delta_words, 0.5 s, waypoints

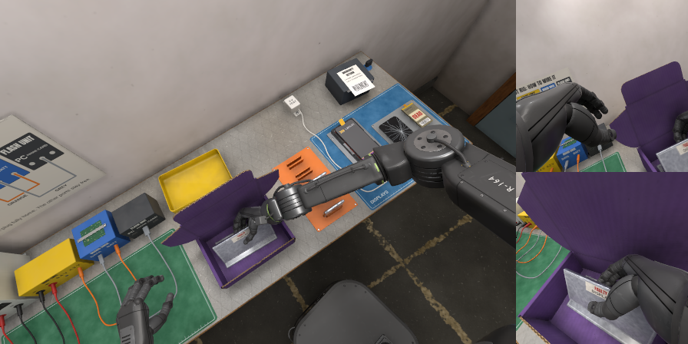R -127 727 134, -41 64 -65, -64 31 71, 27, tips 13 20 104, 17 59 106, 4 59 105, -10 59 102, -23 61 92. L -245 537 -1, 12 78 61, 46 50 -73, 27, tips 13 -20 105, 18 -59 106, 3 -59 105, -10 -60 102, -23 -62 92. Base. Camera 808, -10 91 40, 99 11 0

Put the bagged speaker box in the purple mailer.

R right 17 up 41 away 9 tipaway 14 cw 3 tipleft 5 close 1t500500500i499500500m500499500r500500500l500500500 L right 0 tipaway 0 open 1t500500500i500500500m500500501l500500500 B500500500
